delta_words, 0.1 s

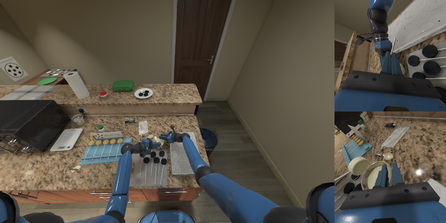R -50 802 535, -81 46 37, 51 22 83, 15. L -60 721 414, 79 45 42, -15 80 -58, 3. Base. Camera 1775, 0 69 72, 100 0 0

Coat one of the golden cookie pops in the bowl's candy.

L right 0 tipaway 0 open 3 B500500500
